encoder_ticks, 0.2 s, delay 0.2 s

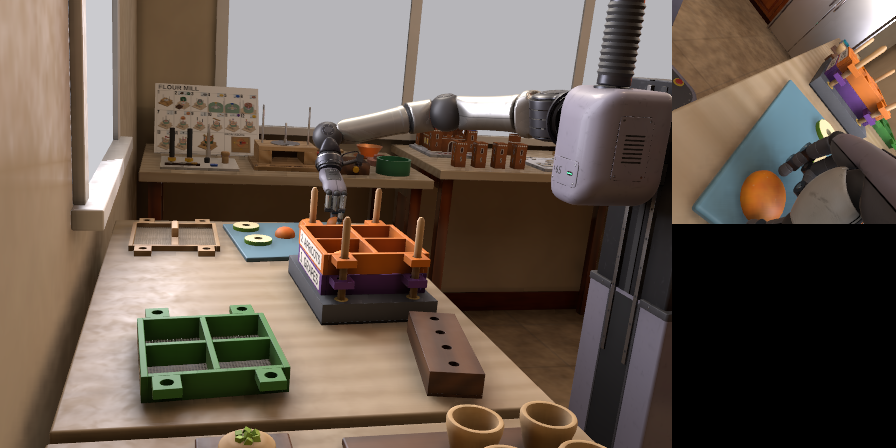R joints 81 64 84 65 -50 -78 -99, 486 -331 27, 0 0 -100, 1 100 0, 31, tips 13 10 105, 13 69 105, 5 36 62, -8 34 55. Torso joints 791. Base. Camera 857 1185 420, -23 -94 -25, -97 22 7
2966,2781,3005,2784,1484,1162,927,31,13,10,105,13,69,105,5,36,62,-8,34,55,791,0,0,2048

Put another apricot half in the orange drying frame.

2961,2778,3003,2782,1486,1167,922,21,13,15,105,13,62,105,5,36,62,-8,33,55,791,0,0,2048
